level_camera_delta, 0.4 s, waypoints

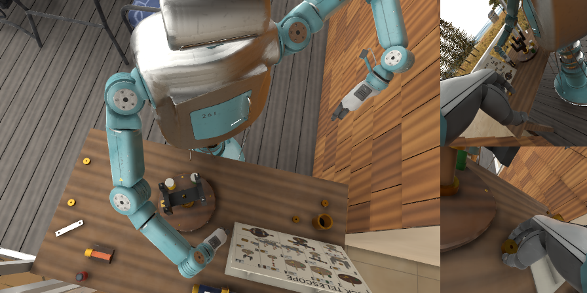R 9 1107 28, 0 100 0, 79 0 62, 32, tips 15 25 124, 23 71 125, 6 72 125. L 423 815 424, 0 100 0, 72 0 70, 33, tips 15 -14 124, 15 -80 125, 6 -44 74. Base. Camera 1122, 2 94 34, 100 -2 0

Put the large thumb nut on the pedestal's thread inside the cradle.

R495477498500500500485t500510498i499493499m500494499 L500500500500500500501t500500500i500500500m500500500 B500500500
